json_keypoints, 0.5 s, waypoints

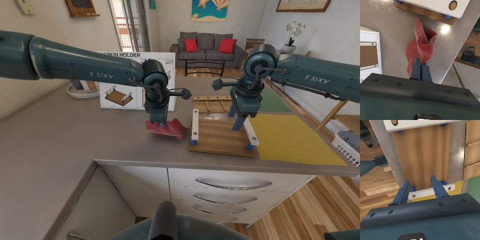R 451 -229 1032, 15 -2 -99, 98 -12 15, 54. L 493 21 1005, 28 -3 -96, -95 13 -28, 3. Base. Head -5 40. Camera 114 -7 1328, 77 -7 -64, -9 -100 0
{"right": {"points": [433.3, -226.5, 1150.5, 414.4, -224.3, 1026.3, 487.0, -233.6, 1037.2]}, "left": {"points": [459.7, 25.2, 1120.2, 482.3, 22.5, 1001.9, 503.8, 19.5, 1008.2]}, "base": [0.0, 0.0, 0.000], "head": [-0.091, 0.691]}

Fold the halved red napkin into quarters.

{"left": {"points": [348.1, 40.6, 1048.4, 399.1, 33.1, 939.3, 420.1, 29.9, 952.2]}, "base": [0.0, 0.1, 0.000]}
